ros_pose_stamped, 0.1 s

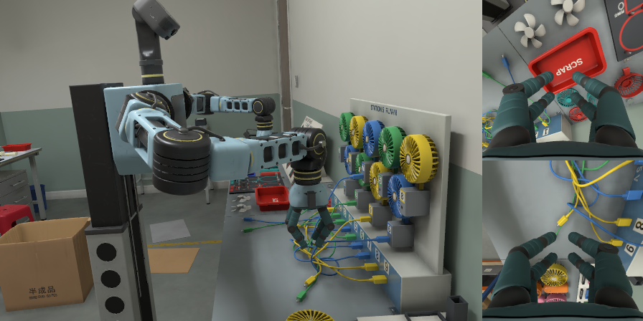R 433 -284 925, 0 0 -100, 100 0 0, 16, tips 19 -16 131, 19 16 131, -19 16 131, -19 -17 131. L 377 320 964, 0 0 -100, 48 88 0, 26, tips 18 21 131, 19 -21 131, -19 -21 131, -19 21 131. Base. Camera 304 -1063 1288, -2 98 -22, 100 0 -7
right_pose: {position: {x: 0.4325, y: -0.2840, z: 0.9254}, orientation: {x: 0.708, y: 0.706, z: 0.000, w: 0.003}}
right_gripper: {position: 0.0162}
right_thumb: {thumb_x: 0.0188, thumb_y: -0.0164, thumb_z: 0.1312}
right_index: {index_x: 0.0186, index_y: 0.0159, index_z: 0.1309}
right_middle: {middle_x: -0.0186, middle_y: 0.0164, middle_z: 0.1312}
right_ring: {ring_x: -0.0186, ring_y: -0.0165, ring_z: 0.1313}
left_pose: {position: {x: 0.3771, y: 0.3195, z: 0.9637}, orientation: {x: 0.249, y: 0.969, z: 0.002, w: 0.001}}
left_gripper: {position: 0.0256}
left_thumb: {thumb_x: 0.0185, thumb_y: 0.0210, thumb_z: 0.1314}
left_index: {index_x: 0.0186, index_y: -0.0209, index_z: 0.1311}
left_middle: {middle_x: -0.0186, middle_y: -0.0207, middle_z: 0.1312}
left_ring: {ring_x: -0.0186, ring_y: 0.0209, ring_z: 0.1310}
base: {forward: 0.0000, left: 0.0000, turn_left: 0.000}

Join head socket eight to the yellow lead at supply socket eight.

right_pose: {position: {x: 0.4214, y: -0.2829, z: 0.9019}, orientation: {x: 0.882, y: 0.472, z: -0.001, w: 0.003}}
right_gripper: {position: 0.0167}
right_thumb: {thumb_x: 0.0188, thumb_y: -0.0164, thumb_z: 0.1313}
right_index: {index_x: 0.0186, index_y: 0.0163, index_z: 0.1310}
right_middle: {middle_x: -0.0186, middle_y: 0.0168, middle_z: 0.1313}
right_ring: {ring_x: -0.0186, ring_y: -0.0164, ring_z: 0.1314}
left_pose: {position: {x: 0.3770, y: 0.3196, z: 0.9638}, orientation: {x: 0.249, y: 0.969, z: 0.002, w: 0.001}}
left_thumb: {thumb_x: 0.0184, thumb_y: 0.0208, thumb_z: 0.1313}
left_index: {index_x: 0.0186, index_y: -0.0214, index_z: 0.1314}
left_middle: {middle_x: -0.0186, middle_y: -0.0206, middle_z: 0.1312}
base: {forward: -0.0001, left: 0.0000, turn_left: 0.000}
